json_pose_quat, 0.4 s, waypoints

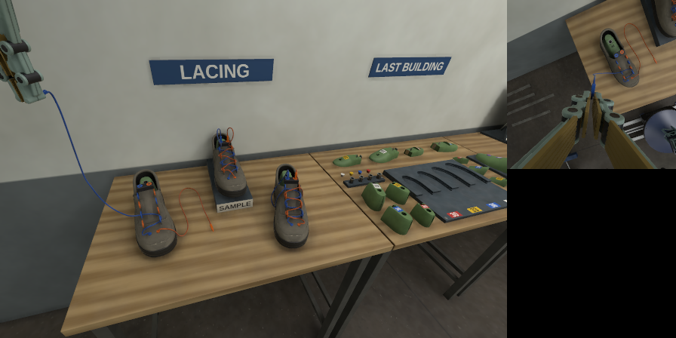R 847 456 450, 7 5 -100, -50 -86 -8, 5. Camera 305 176 585, 79 -25 -56, -28 -96 3
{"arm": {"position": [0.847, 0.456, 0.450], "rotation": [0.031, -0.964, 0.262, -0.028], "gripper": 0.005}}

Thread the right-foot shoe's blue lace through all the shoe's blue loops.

{"arm": {"position": [0.825, 0.448, 0.306], "rotation": [0.021, -0.988, 0.149, -0.016], "gripper": 0.000}}
